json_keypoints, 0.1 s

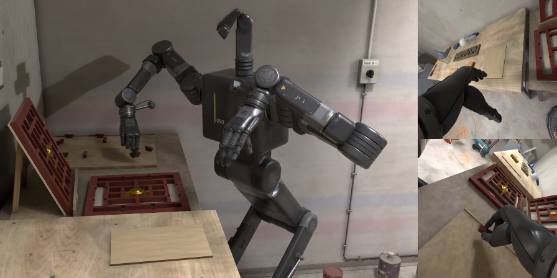R 221 -364 902, 0 0 -100, 47 88 0, 0, tips 15 37 124, 16 59 125, 7 44 68, -10 40 60, -21 40 54. L 337 254 1082, 0 0 -100, -100 0 0, 96, tips 15 12 123, 21 -106 124, 4 -106 125, -13 -107 122, -28 -104 102. Base. Camera 1240 1021 1497, -69 -66 -30, -70 72 2
{"right": {"points": [220.4, -363.6, 1022.0, 216.0, -372.7, 902.0, 225.4, -355.1, 902.0], "thumb": [14.8, 37.4, 124.1], "index": [16.2, 59.2, 125.0], "middle": [6.5, 43.8, 67.9], "ring": [-9.6, 39.7, 59.9], "little": [-21.0, 40.0, 54.2]}, "left": {"points": [336.6, 253.3, 1201.5, 278.6, 253.5, 1081.6, 394.6, 253.5, 1081.5], "thumb": [15.0, 12.0, 123.1], "index": [21.1, -105.7, 124.2], "middle": [4.0, -106.2, 125.3], "ring": [-12.6, -106.9, 121.5], "little": [-28.2, -104.4, 102.2]}, "base": [0.0, 0.0, 0.000]}

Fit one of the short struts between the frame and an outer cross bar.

{"right": {"points": [232.2, -332.7, 1069.0, 225.5, -341.6, 949.1, 235.2, -323.8, 948.9], "thumb": [16.3, 50.0, 119.9], "index": [18.0, 46.9, 120.5], "middle": [6.5, 43.8, 65.3], "ring": [-9.6, 40.8, 57.3], "little": [-20.8, 39.9, 53.1]}, "left": {"points": [336.5, 253.6, 1201.6, 278.3, 253.8, 1081.6, 394.3, 253.8, 1081.5]}, "base": [0.1, 0.0, 0.000]}
